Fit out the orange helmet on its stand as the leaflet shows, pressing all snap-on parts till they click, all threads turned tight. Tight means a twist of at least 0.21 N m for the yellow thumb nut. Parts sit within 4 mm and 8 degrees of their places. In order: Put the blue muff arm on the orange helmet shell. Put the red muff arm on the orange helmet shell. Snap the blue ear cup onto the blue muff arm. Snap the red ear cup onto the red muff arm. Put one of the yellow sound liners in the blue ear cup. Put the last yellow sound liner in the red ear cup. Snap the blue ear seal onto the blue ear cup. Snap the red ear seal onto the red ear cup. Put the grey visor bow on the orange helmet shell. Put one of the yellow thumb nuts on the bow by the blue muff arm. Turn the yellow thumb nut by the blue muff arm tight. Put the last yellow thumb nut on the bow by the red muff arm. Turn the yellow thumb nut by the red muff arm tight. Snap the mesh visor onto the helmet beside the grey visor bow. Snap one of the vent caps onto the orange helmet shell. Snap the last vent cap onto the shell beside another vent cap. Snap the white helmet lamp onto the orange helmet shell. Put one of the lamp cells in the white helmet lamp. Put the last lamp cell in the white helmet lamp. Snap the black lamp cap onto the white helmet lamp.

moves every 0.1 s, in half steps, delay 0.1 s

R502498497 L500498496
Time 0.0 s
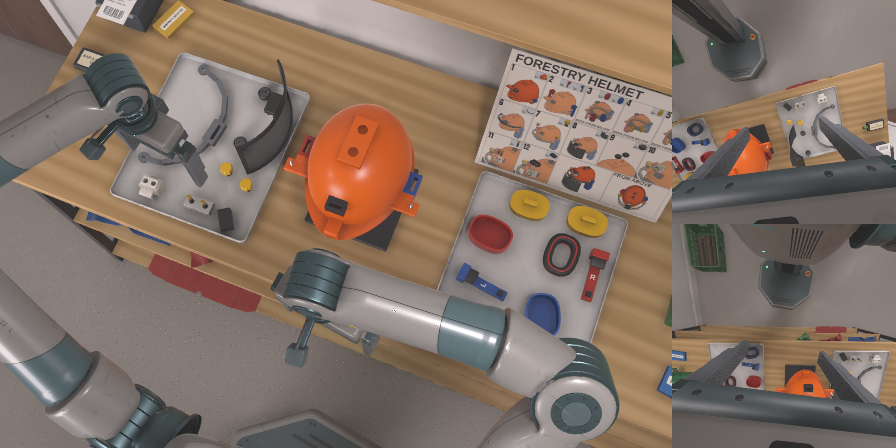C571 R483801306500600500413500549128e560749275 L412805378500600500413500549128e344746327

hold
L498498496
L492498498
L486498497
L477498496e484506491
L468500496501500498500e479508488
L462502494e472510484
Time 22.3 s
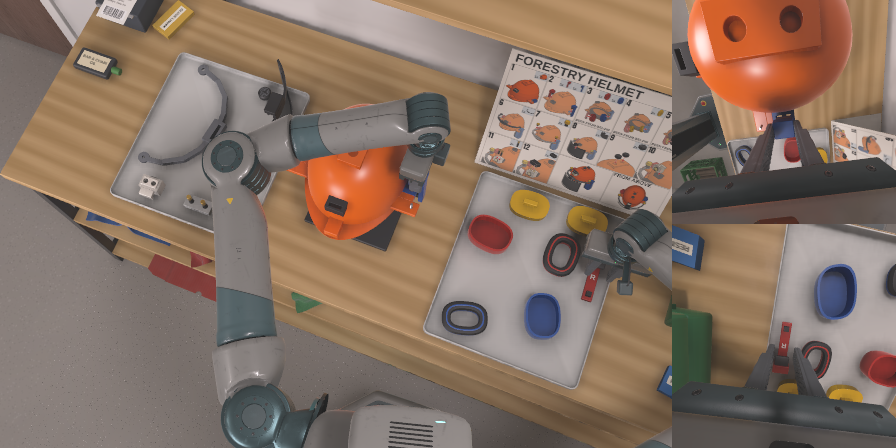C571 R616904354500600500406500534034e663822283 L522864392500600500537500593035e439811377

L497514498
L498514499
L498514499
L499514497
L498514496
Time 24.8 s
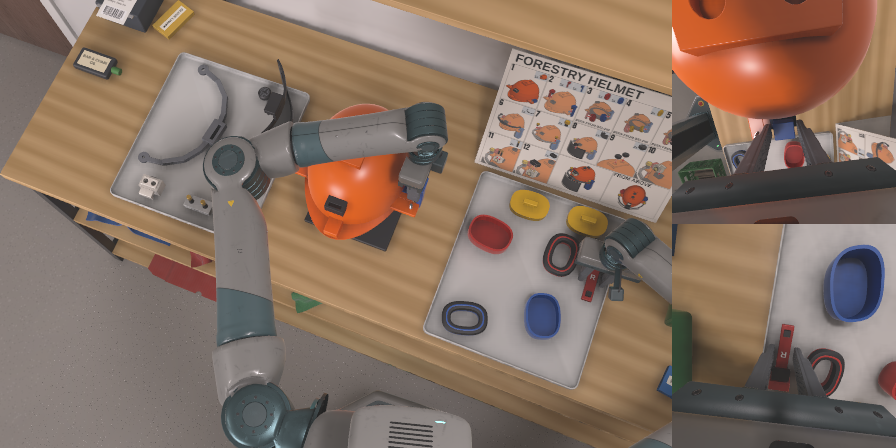C571 R616918354500600500406500533034e661829284 L522873392500600499537501593046e439817377

hold
hold
R499496497500500500493
hold
hold
R498498499
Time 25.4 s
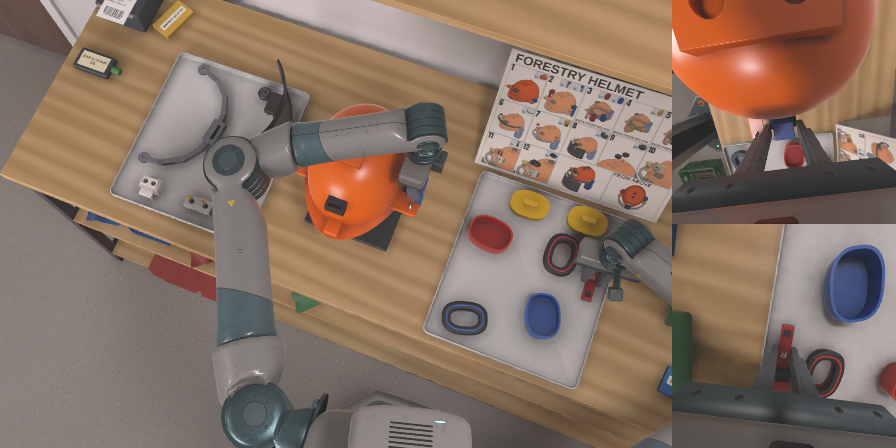C571 R616918354500600500405500533021e661829284 L522873392500600499537501593046e439817377

hold
hold
R498476499 L498478499
R496454500503498499500 L498454499501498498500
R483430506509490500500 L499428497494482494500
R462418515517480503500 L500414496484460491500
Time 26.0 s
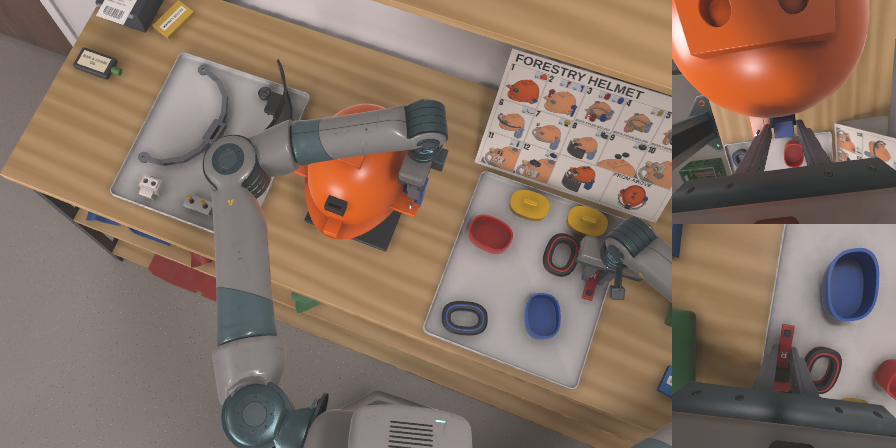C571 R616913355500600501405499532021e662827284 L522868392501600499535501594046e439814377

R432406526524470502500 L503416495470428488500e492470498
R408398537531464502500 L506424497458404485503
R389394545534460501500e487458532 L508436498445388487500
R377392550537456500500 L510448499439380491500
R369394552539454497500 L513456498432380498500
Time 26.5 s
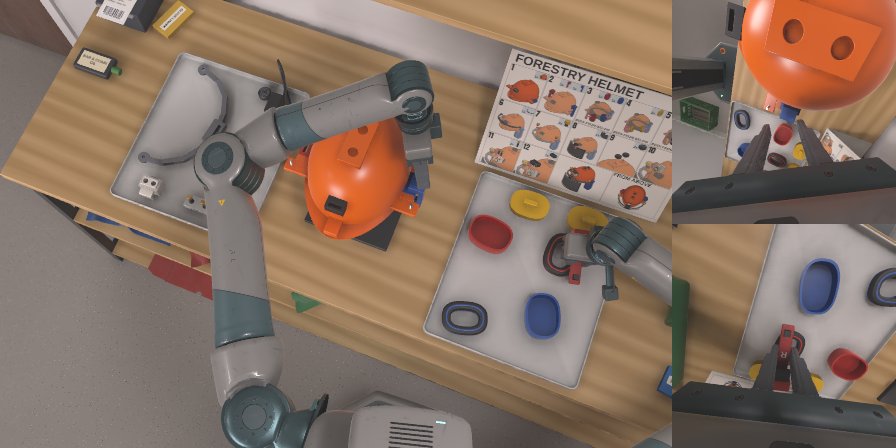C571 R599894361496598520400495508021e661820287 L523854392517596477477527594049e435811377

R366396555542452494500 L514460499428382505500e483512497
R363400556546450492500 L514464499423384514500
R360404556549448491500 L515466502418388523500
R358408560551450487500 L517470503414392530500
R358410560552452486500 L520472505412396538500
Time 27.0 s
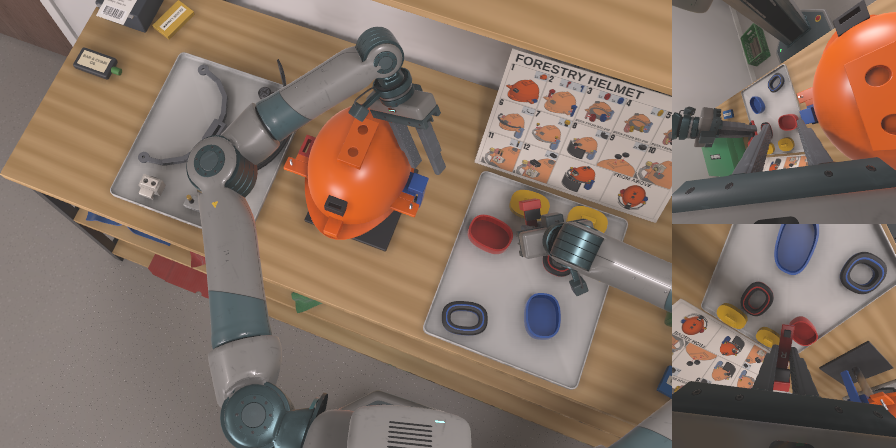C571 R573875372490588546403503474021e653813299 L526847392538579452421555528049e433814376

R360414561548458484500 L524474507414404546500
R367418556544464483500 L527476509420414549500
R386430548532476488500 L536478513440436542500
R408442537520486493500 L542482519463458532500e564476509
R441462524511492497500 L535486515e554480505
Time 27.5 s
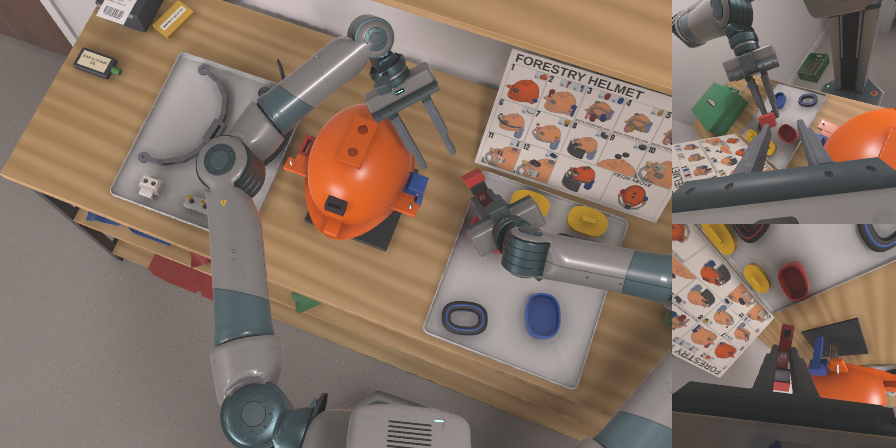C571 R549861383486575565412521457021e639809314 L532843395547564440412527460049e439814377

R468478512 L521492507494492510500e539484504
L509498500
hold
hold
hold
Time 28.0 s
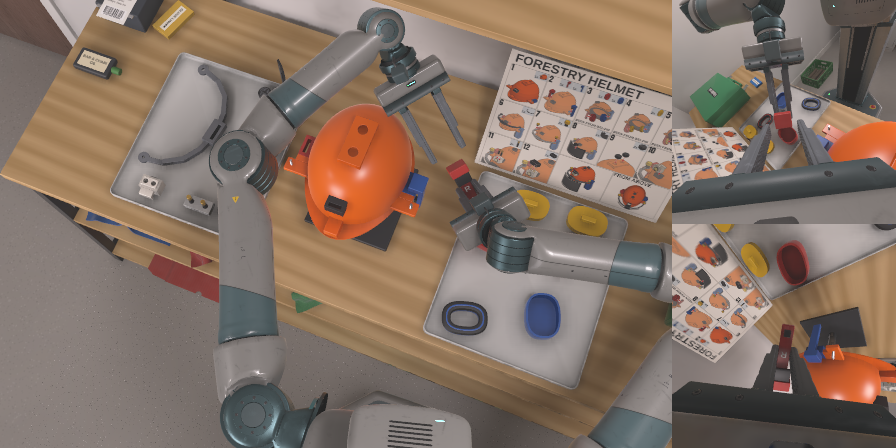C571 R544858385485573566413522456021e636807316 L535842396547565440413522456049e443812378

hold
hold
hold
R502500497 L502498497
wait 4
L510510483
L520522468499500502500
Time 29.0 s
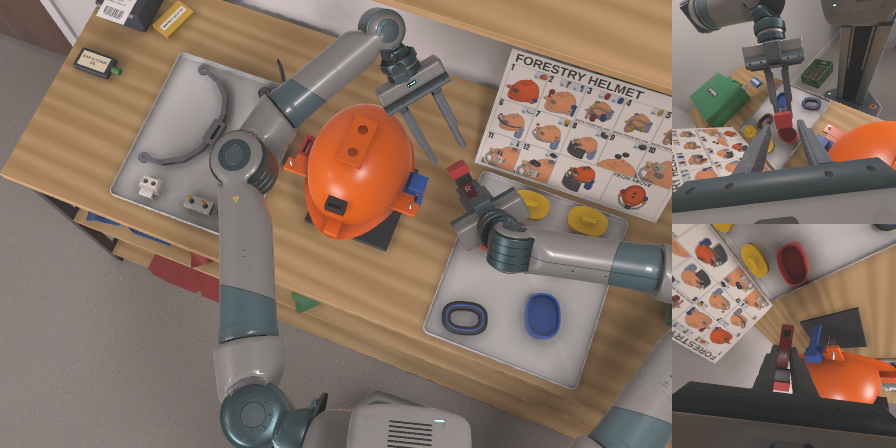C571 R545858385485573566413522456021e636807316 L535842396547565440413522457049e443812378

L527530460
L526530462
L518522471
L511514481
hold
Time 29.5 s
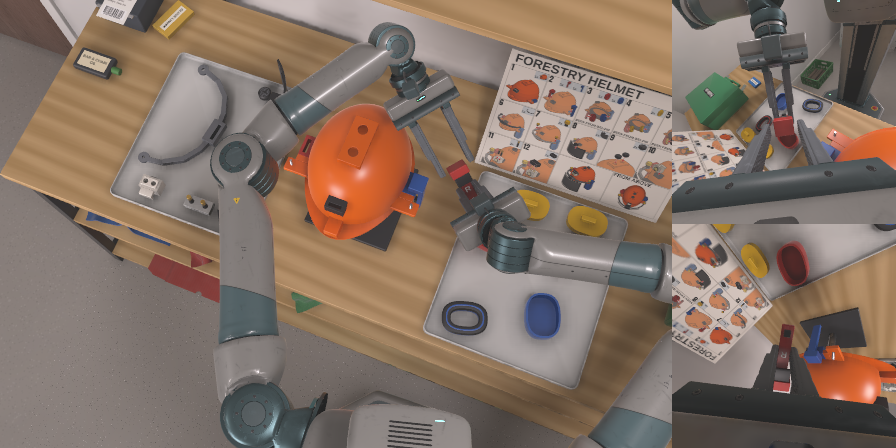C571 R545858385485573566413522456021e636807316 L540848390546565439413521457049e442815378

hold
hold
L501498498500500500482
hold
hold
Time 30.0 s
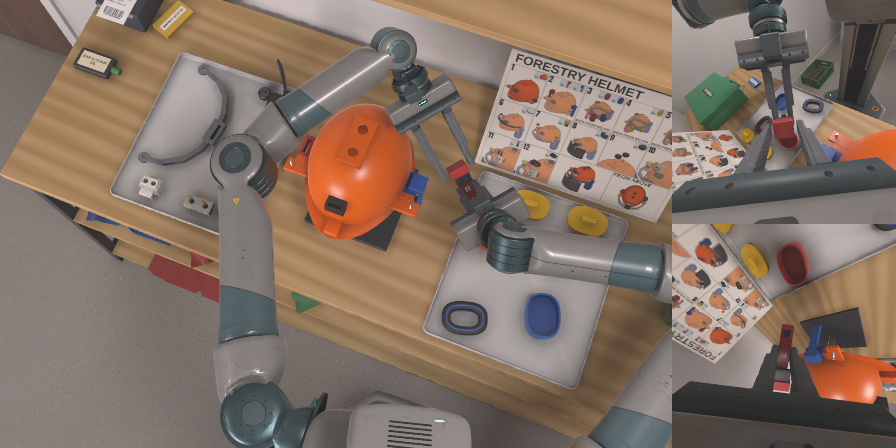C571 R545858385485573566413522456021e636807316 L540848390546565439413521456035e442816378

L499498497
L499498497500500500494
hold
hold
R499498497500500500513
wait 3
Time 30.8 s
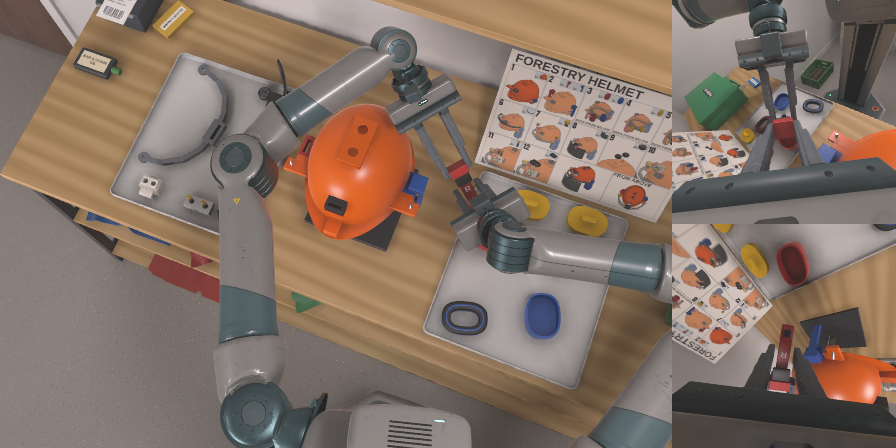C571 R545858385485573566413522456034e636807316 L540848390546565439413521456035e442816378

R501488489
R506472473
R509456459 L499492518502494492500
R510446450 L498480556506484481500
R518450439492516509500 L489466602512474467500
R533464425476540526500 L474454635515466460500e461506496
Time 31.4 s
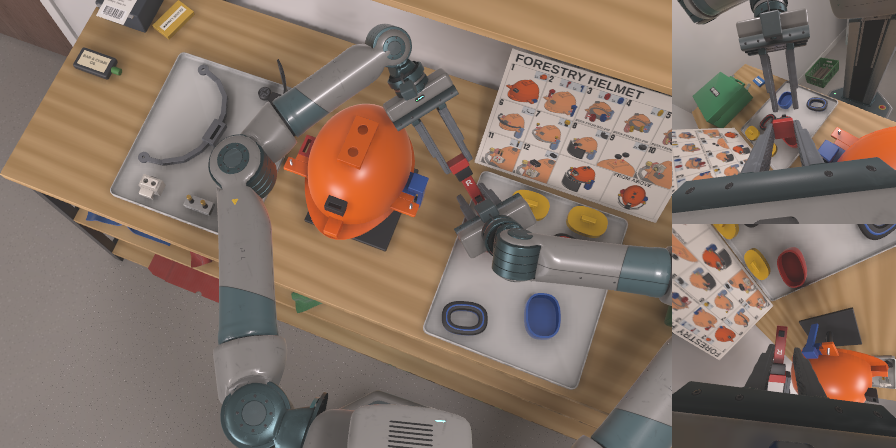C571 R547851378485573566412521457034e639802313 L540846397554562444417529452035e440817378

R552488408460568542500 L457444650518460460500
R573514392450592552500 L438436651520458465500
R587542383445606552540e546518455 L417428639518458471500
R593570385445616549540 L399422622516458479500
R591594393447622546540 L379418597512458491500
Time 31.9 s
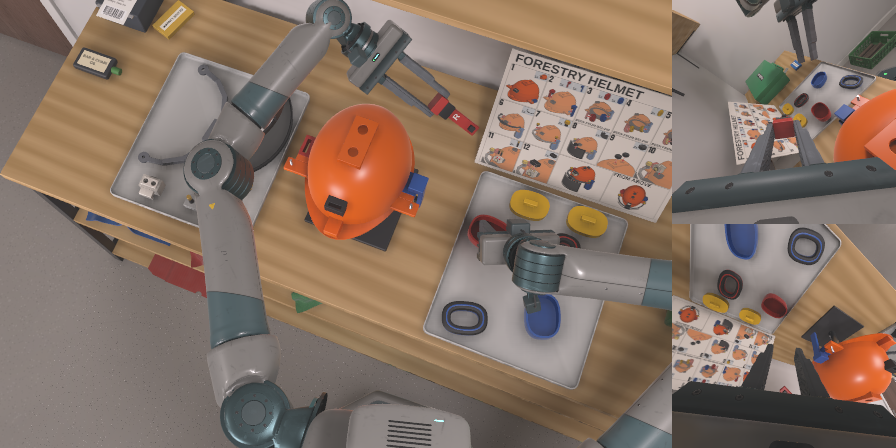C571 R560854359493587548402486511070e646803306 L527835425579553469441552438035e428815375

R587612402450626540540 L365414568508460502500
R583622409450628536500 L350420537505460516500e393442462
R579628416453628531500 L341430509499460530500e389430453
R577630421457626524500 L336454493500456544500
R573630428460620519500 L332480488503450552500
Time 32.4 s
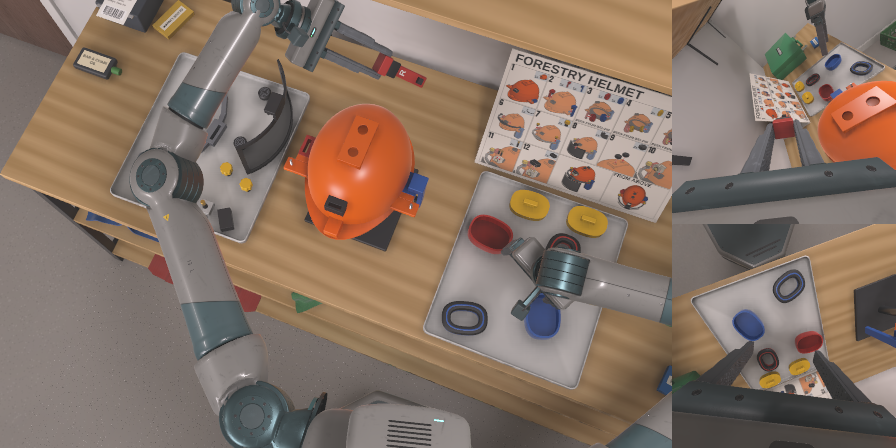C571 R576877343499598519450483585110e655818296 L498821433578562493454548425035e406805367

R568622437466608511500e526566450 L335506496509444558500
R560608447472588505500e520556456 L339530508517442560500
R544580458481562501500 L351554512521444560500
R526548474488536500500 L363580510522450563500
L392606492512460564500e472492477
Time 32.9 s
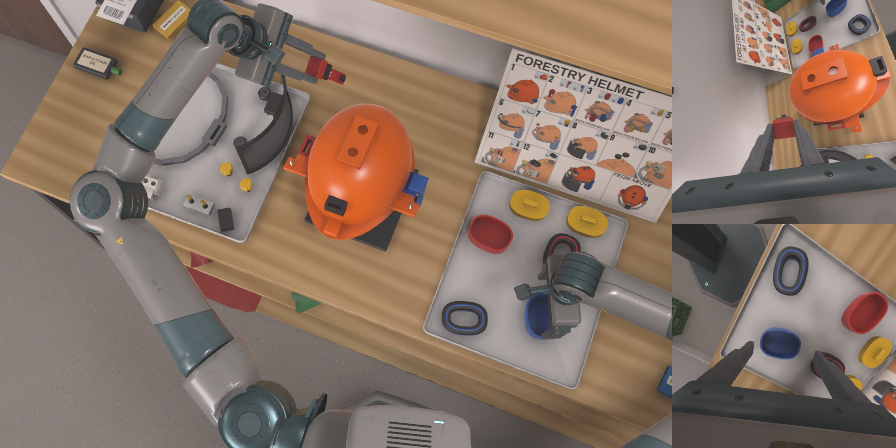C571 R587897333500600501504499600110e659829288 L468827434545586523467540414035e388797354

L429630467495474562500e503498502
L467642440477488556500
L497642416462498552500
L512630410458504543500
L517612418461506533500
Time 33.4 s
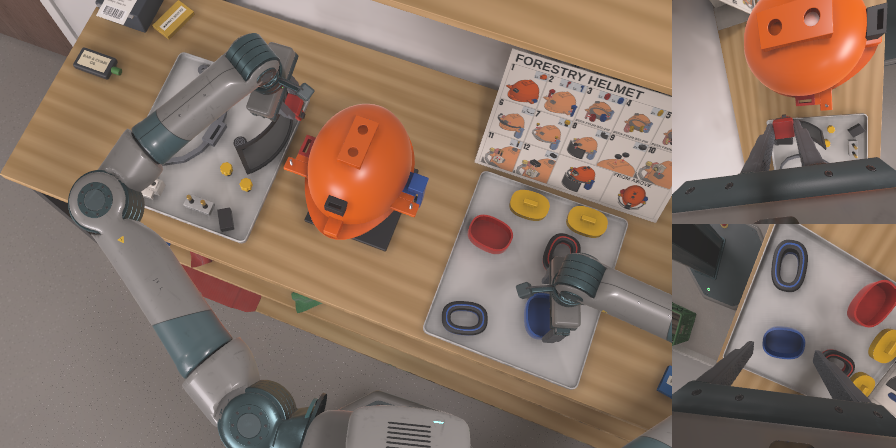C571 R587898333500600500507500600110e659829287 L460854423508599514465516408035e392799357

L514584439470504520500
L507550463
hold
hold
hold
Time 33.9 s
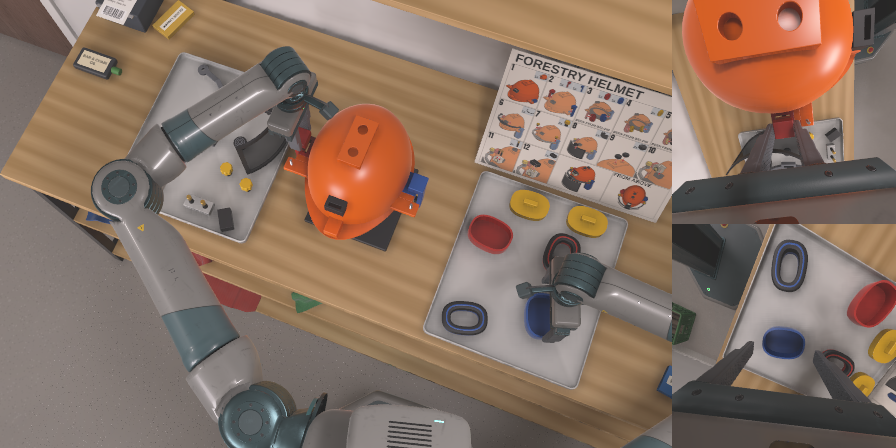C571 R587898333500600500507500600110e659829287 L462865416500600500463500407035e396802361

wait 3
L501500498
L500504500501500503500
L500508500
L500510500
L501512498
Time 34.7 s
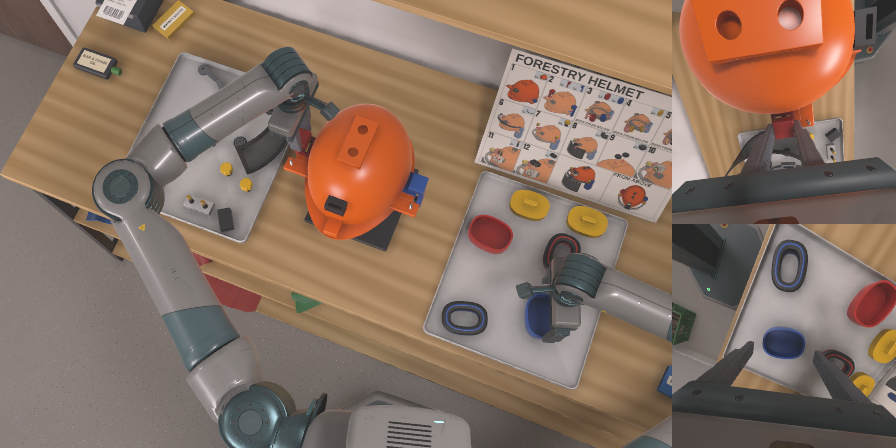C571 R587898333500600500507500600110e659829287 L462866416499600500463500407035e397802361

L501512498
L501514498e505500503
L499514497
L499514497
L499514497
